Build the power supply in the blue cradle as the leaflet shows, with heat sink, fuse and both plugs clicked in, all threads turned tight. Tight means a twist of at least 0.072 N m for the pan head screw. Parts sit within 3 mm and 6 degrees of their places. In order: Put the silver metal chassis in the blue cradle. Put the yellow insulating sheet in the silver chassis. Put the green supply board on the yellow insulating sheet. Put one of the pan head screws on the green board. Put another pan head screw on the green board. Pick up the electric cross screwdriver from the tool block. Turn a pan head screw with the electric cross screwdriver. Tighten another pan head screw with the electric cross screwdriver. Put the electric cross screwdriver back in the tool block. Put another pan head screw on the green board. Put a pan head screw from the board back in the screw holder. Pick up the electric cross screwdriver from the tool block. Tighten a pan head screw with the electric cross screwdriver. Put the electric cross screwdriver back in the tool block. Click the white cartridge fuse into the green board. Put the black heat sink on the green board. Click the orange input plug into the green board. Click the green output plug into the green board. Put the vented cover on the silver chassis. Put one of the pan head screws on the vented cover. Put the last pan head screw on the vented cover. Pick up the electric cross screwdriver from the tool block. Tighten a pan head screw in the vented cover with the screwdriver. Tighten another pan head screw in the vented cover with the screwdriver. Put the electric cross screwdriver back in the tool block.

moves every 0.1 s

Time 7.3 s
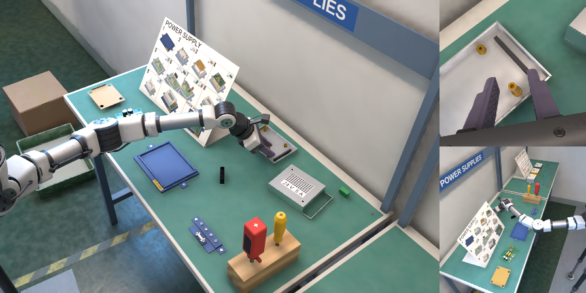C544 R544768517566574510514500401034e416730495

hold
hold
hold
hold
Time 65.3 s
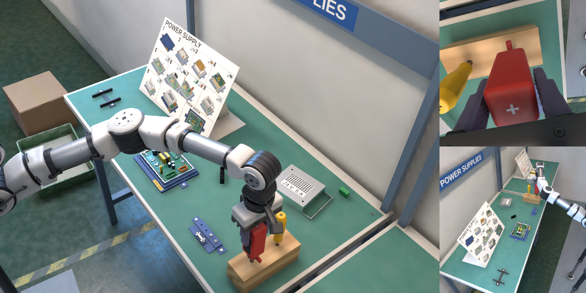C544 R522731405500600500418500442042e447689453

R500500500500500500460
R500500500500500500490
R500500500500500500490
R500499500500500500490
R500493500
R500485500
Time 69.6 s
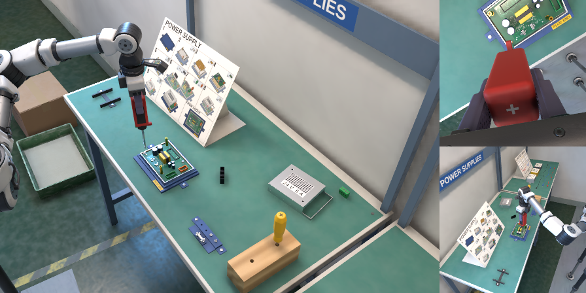C544 R440720514501600500525500403042e353684510

R498505502
hold
hold
R501504500
R501510500500501500500
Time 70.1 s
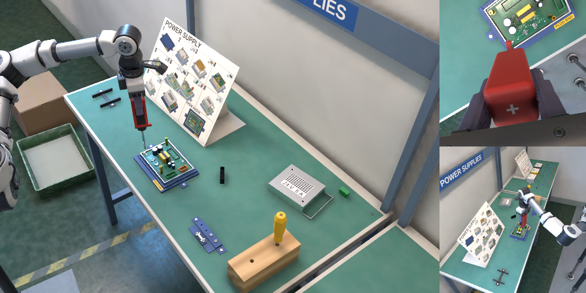C544 R440721514501600500525500403042e352685510

R500512500
R500511500
R500509499
R500508499
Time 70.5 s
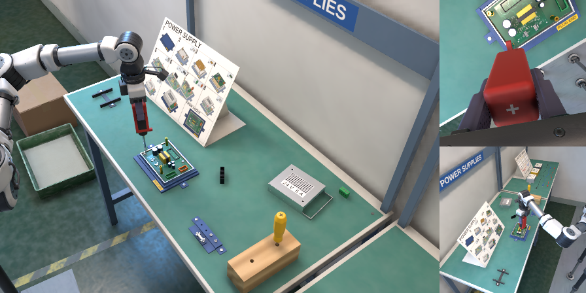C544 R441726514501600500524500403042e351687510

R499506500
R499505501
hold
hold
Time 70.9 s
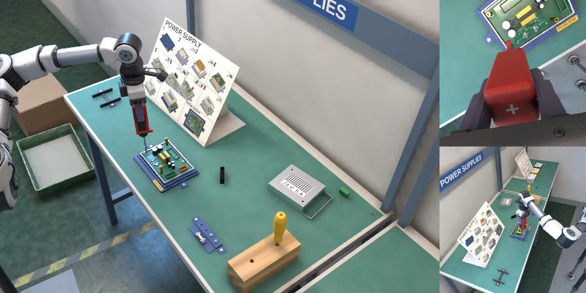C544 R440727514502600500525500403042e351688511

hold
hold
hold
R499506500
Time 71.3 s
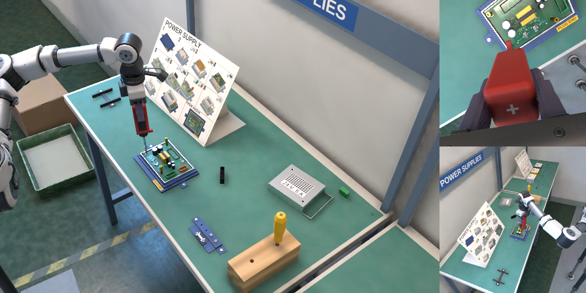C544 R440727514502600500524500403042e351688510

hold
hold
R500506501499500502500
hold
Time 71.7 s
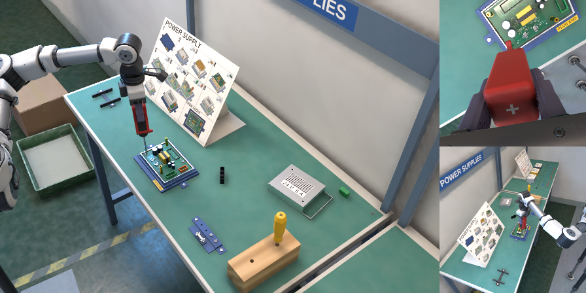C544 R440727514502600500525500403042e351688510

hold
R499507500
hold
hold
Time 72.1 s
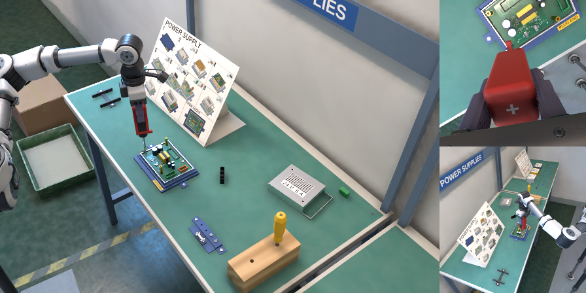C544 R440728514501600500525500403042e351688511

hold
hold
R500504500
hold
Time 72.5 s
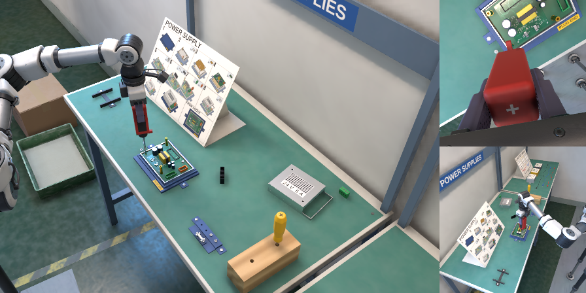C544 R440728514501600500525500403042e351688511

hold
hold
R500505500
hold
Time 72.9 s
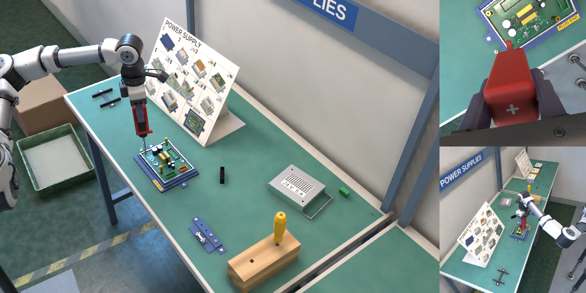C544 R440728514501600500525500403042e351688511

hold
hold
hold
hold
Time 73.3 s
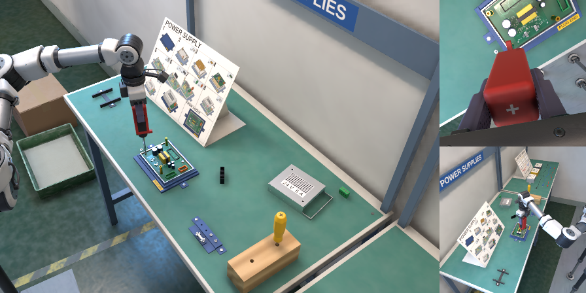C544 R440728514501600500525500403042e351688511

hold
hold
hold
hold
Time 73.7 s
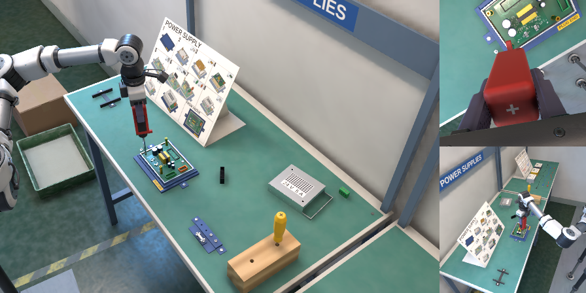C544 R440728514500600500525500403042e351688511

hold
R500506500
hold
hold
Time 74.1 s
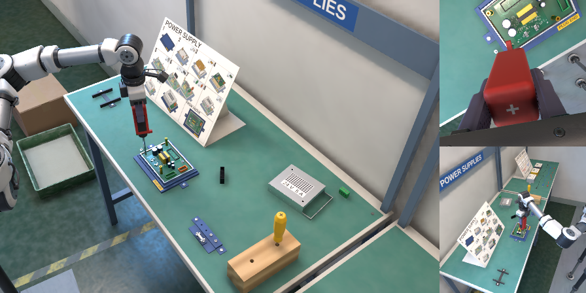C544 R440728514501600500525500403042e351688511

R500507500
hold
hold
hold
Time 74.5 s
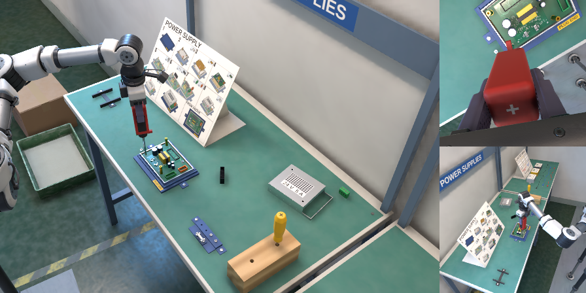C544 R440728514501600500525500403042e351688511

hold
hold
hold
hold
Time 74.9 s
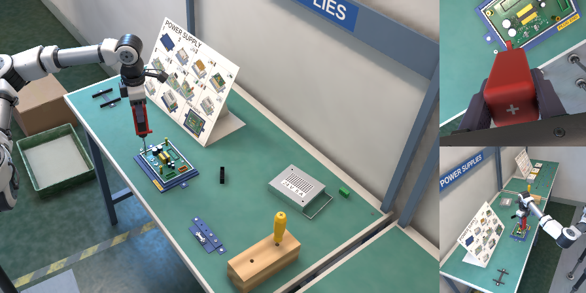C544 R440728514501600500525500403042e351688511

hold
hold
hold
hold
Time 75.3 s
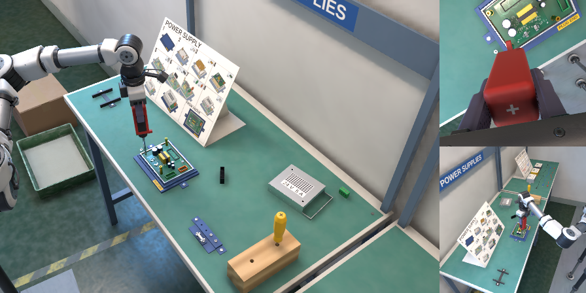C544 R440728514501600500525500403042e351688511

hold
hold
hold
hold
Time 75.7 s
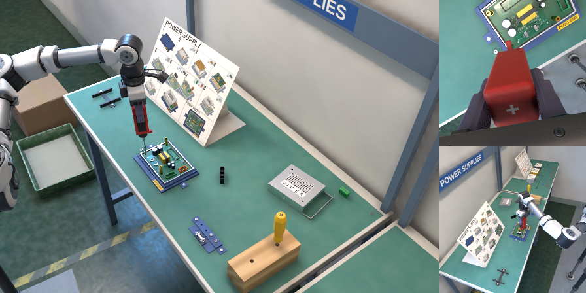C544 R440728514501600500525500403042e351688511

hold
hold
hold
R500506500
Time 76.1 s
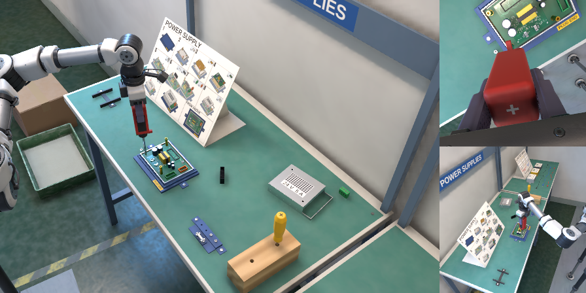C544 R440728514501600500525500403042e351688511

hold
hold
hold
R500502500500498501500
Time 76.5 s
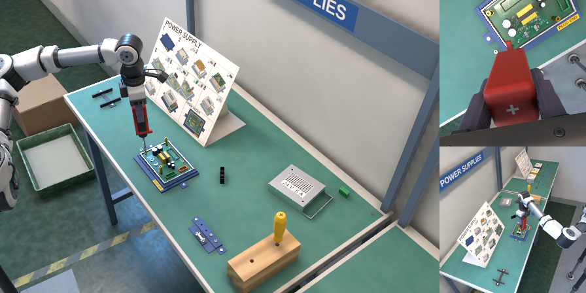C544 R440728514501600500525500403042e351688511

R500499500500496500500
R500494500500499500500
R500489500500503500500
R500490500
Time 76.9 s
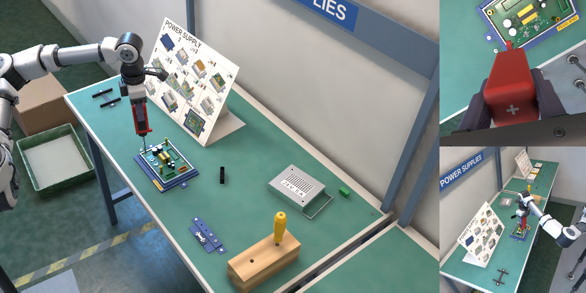C544 R440726514500600500526500403042e351687510

hold
hold
hold
R500500500500501500500
R500501501
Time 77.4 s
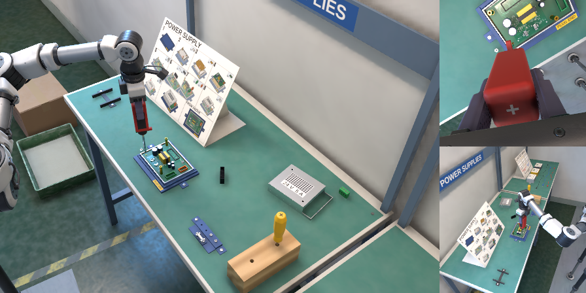C544 R440725514500600500524500403042e352686510

R500501501500501500500
R499501501
hold
R499500499
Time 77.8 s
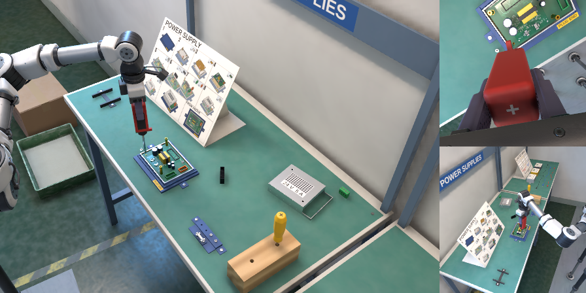C544 R440726514500600500523500403042e351687510

R500500498
R501499498
R502499499
R502499500
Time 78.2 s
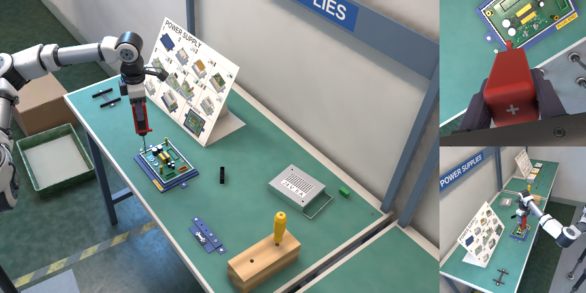C544 R440726514500600500523500403042e352687510

R501500501
R500499502
R499499501
hold
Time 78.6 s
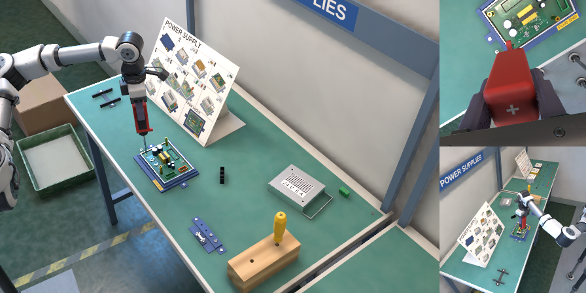C544 R441726514500600500524500403042e352687510

R499500499
hold
hold
R500500500
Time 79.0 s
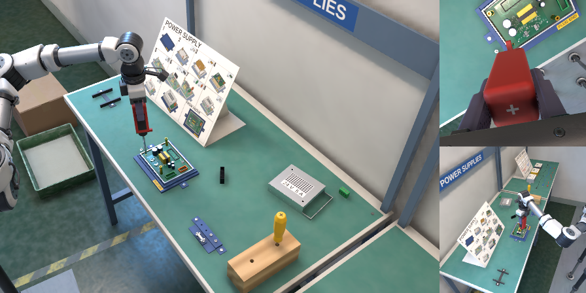C544 R440727514500600500523500403042e352687510

R500503500
R500505500
R500504500
R500503500
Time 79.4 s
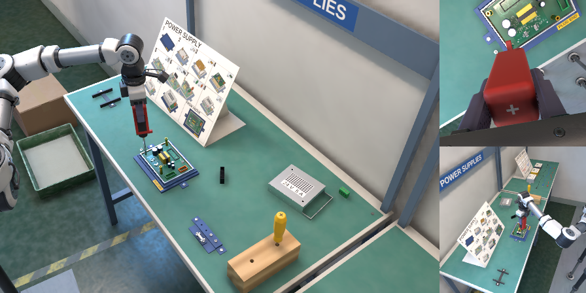C544 R440728514500600500523500403042e351688511

hold
hold
R500504501
hold
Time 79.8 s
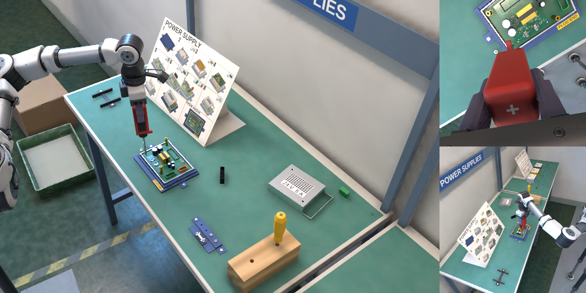C544 R440728514500600500524500403042e351688511

hold
R501505500
hold
hold
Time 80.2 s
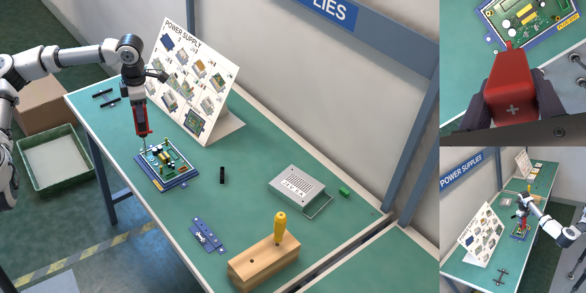C544 R440728514500600500524500403042e352688511

hold
hold
hold
hold
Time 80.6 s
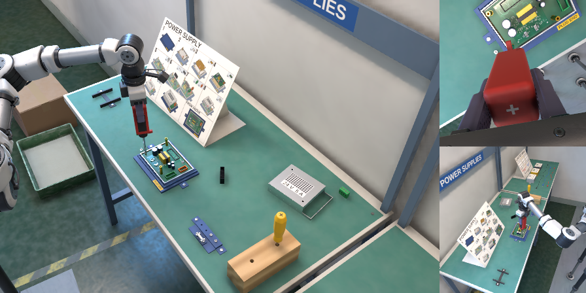C544 R440728514500600500524500403042e352688511

hold
hold
R500505501
hold
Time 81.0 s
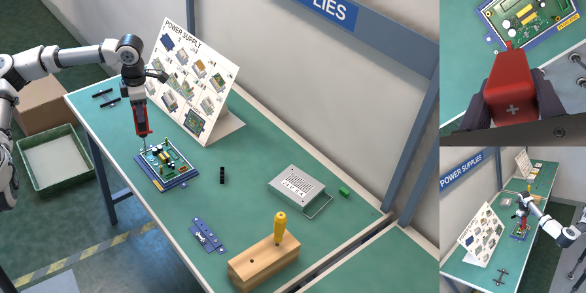C544 R440728514501600500524500403042e352688511

R500506501
hold
R500507500
hold
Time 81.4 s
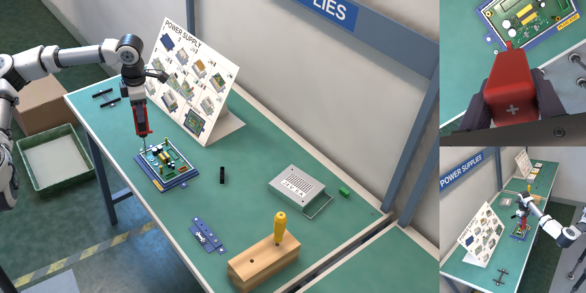C544 R440728514501600500524500403042e352688511

hold
hold
hold
hold
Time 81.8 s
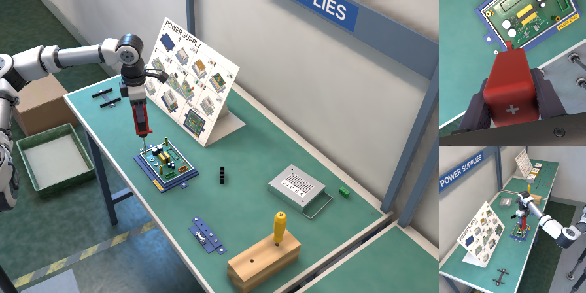C544 R440728514501600500524500403042e352688511

hold
hold
hold
hold
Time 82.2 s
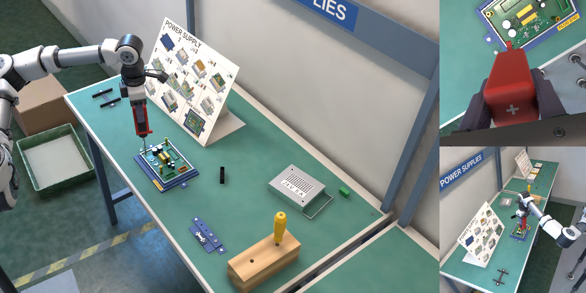C544 R440728514501600500524500403042e351688511

hold
hold
hold
hold
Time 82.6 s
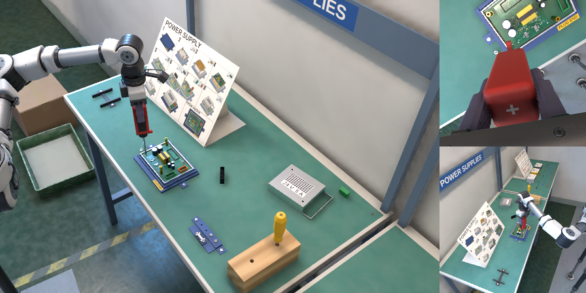C544 R441728514501600500524500403042e351688511

hold
hold
hold
hold
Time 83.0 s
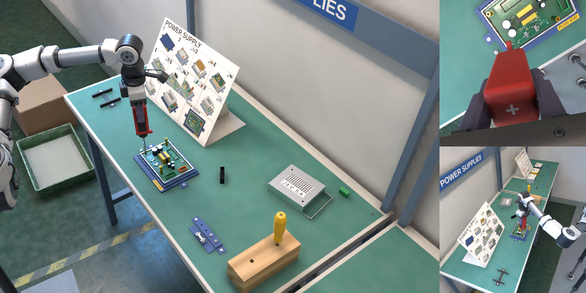C544 R440728514501600500524500403042e351688511

hold
hold
hold
R500503500500498500500
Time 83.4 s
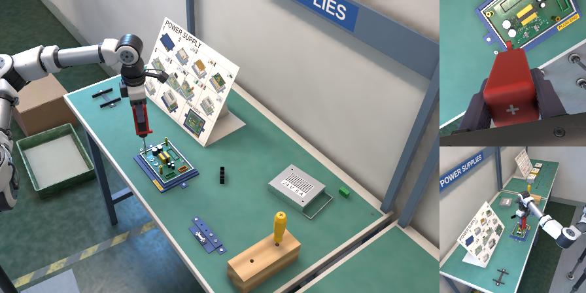C544 R440728514501600500524500403042e351688511

R500499501500496501500
R500495500500499500500
R500490500500503500500
hold
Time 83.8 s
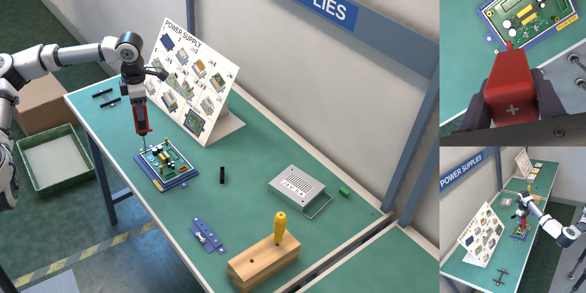C544 R440726514501600500524500403042e351687510

R500495500
hold
hold
R499499499500501500500
hold
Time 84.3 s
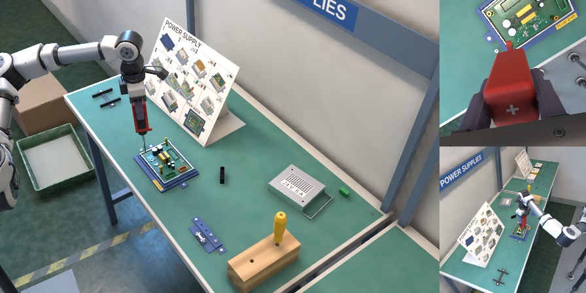C544 R440725514501600500523500403042e352686510

R499500499
hold
R500501499
hold
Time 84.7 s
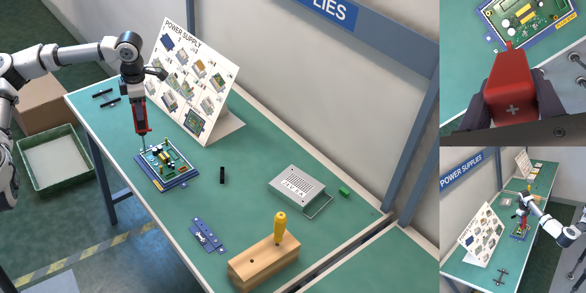C544 R440726514501600500523500403042e351687510

R501500500
R501499501
R501499502
R500499502
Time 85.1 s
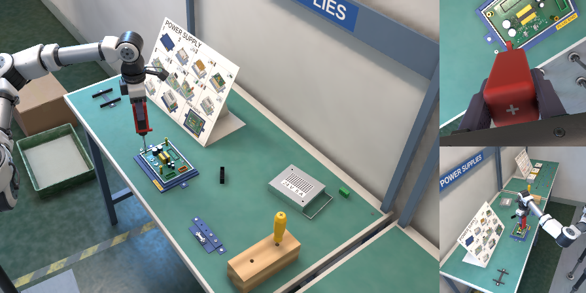C544 R441726514501600500523500403042e352687510

R499499502
R498499501
R498499499
hold
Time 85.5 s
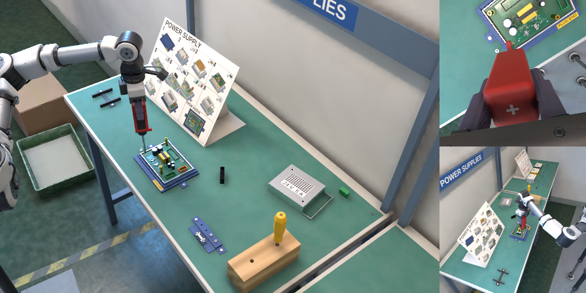C544 R440726514501600500523500403042e351687510

R500500498
hold
hold
R501499500
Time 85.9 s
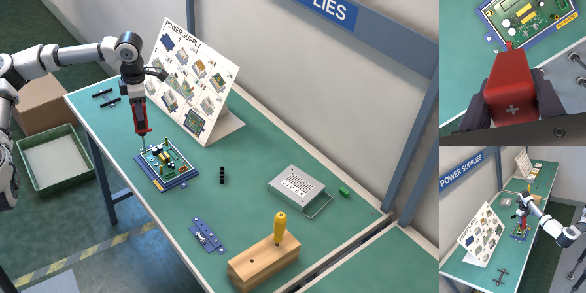C544 R440726514501600500523500403042e351687510

R501499501
R500500501
R499502500
R499505499
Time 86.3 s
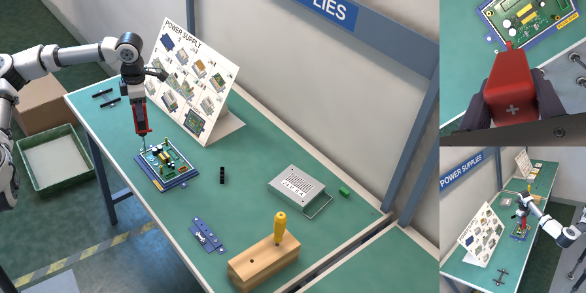C544 R440727514501600500523500403042e351687510

R500505500
R500503500
R499502500
hold
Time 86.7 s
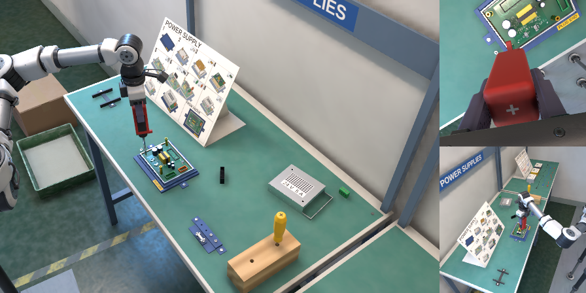C544 R440728514501600500523500403042e351688511

R500503500
hold
R500504500
hold
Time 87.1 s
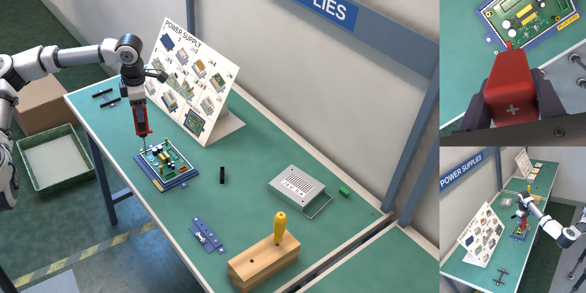C544 R440728514501600500523500403042e351688511

hold
hold
hold
hold
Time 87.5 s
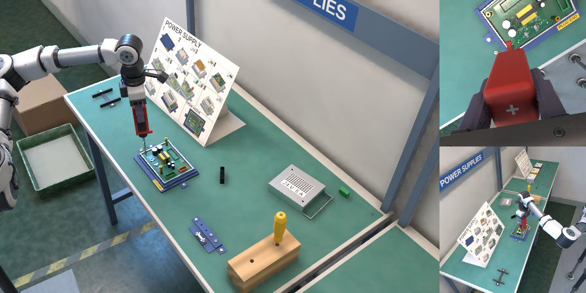C544 R440728514501600500523500403042e351688511

hold
hold
hold
hold
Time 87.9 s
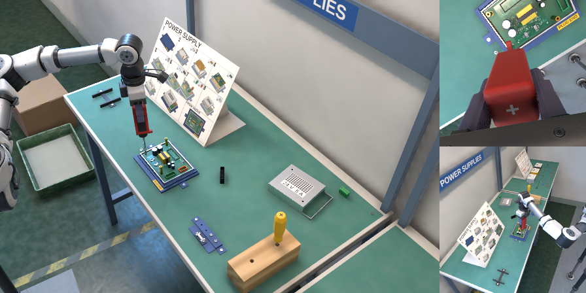C544 R440728514501600500523500403042e351688511

R499505500
R500506501
hold
hold
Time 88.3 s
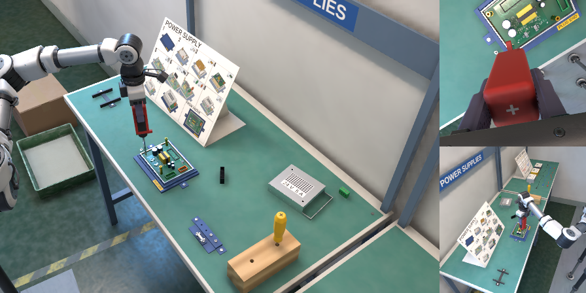C544 R440728514501600499523499403042e351688511

R500507500
hold
hold
hold
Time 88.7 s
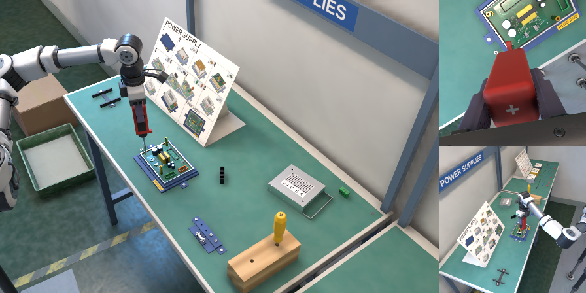C544 R440728514501600500523500403042e351688511

hold
hold
hold
hold
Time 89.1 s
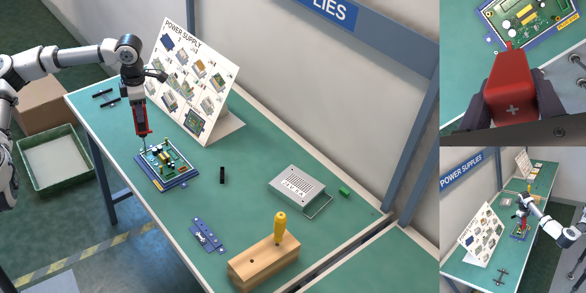C544 R440728514501600500523500403042e351688511

hold
hold
hold
hold
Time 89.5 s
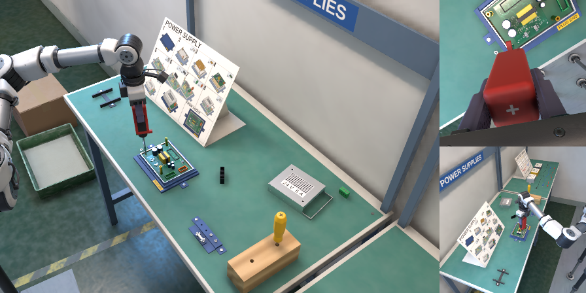C544 R440728514501600500523500403042e351688511

hold
hold
hold
hold
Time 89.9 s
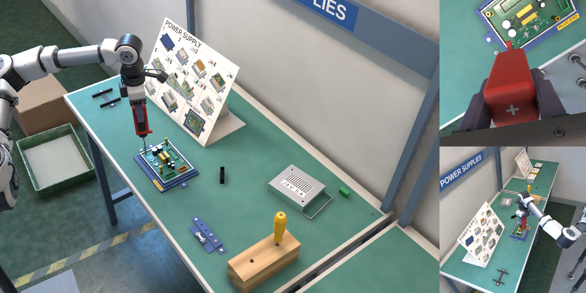C544 R440728514501600500523500403042e351688511

hold
R500508500
hold
hold
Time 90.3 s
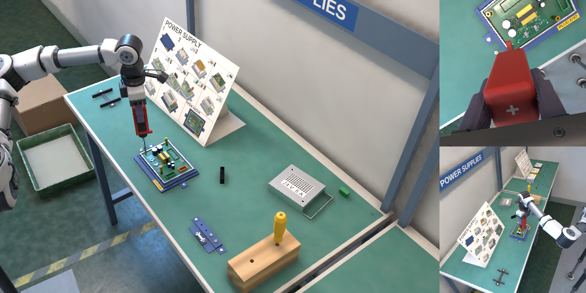C544 R440728514501600500523500403042e351688511

hold
R500504501500498500500
R500500501500497500500
R500495500500499501500
